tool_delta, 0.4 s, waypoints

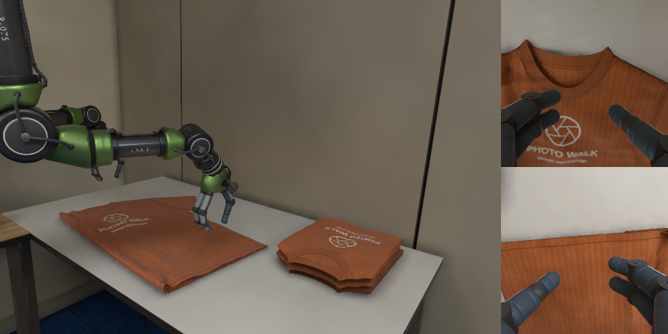R -82 374 903, 0 100 -1, -68 -1 -73, 51, tips 0 -35 145, 12 33 147, -12 33 146. L -533 375 1325, 0 100 -5, 68 4 73, 51, tips 0 34 145, 12 -33 146, -12 -33 146. Base. Camera 510, 1 24 97, 100 -4 0

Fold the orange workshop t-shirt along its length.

R500399496500500500501t500500500i500500500m500501500 L498599493497503500501t500500500i500500500m500499500
